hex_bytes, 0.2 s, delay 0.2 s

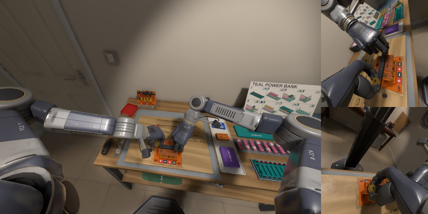R 106 517 251, 0 100 0, -63 0 -77, 16, tips 14 32 124, 23 63 125, 6 62 124, -10 40 59, -21 40 53. L -21 519 264, -1 100 0, -85 -1 -53, 16, tips 16 -32 123, 24 -64 125, 6 -64 125, -10 -40 59, -21 -39 54. Base. Camera 1464, 0 69 72, 100 0 0

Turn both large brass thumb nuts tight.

80680E8007E87F8B2EFAB7F87E78008008008008008008008008008007FB80A7F37FB7FC7FE7F87E1A70FB97FD81180E7FF80080B8097F380E7F47F77FA7FC7F57F3800800800
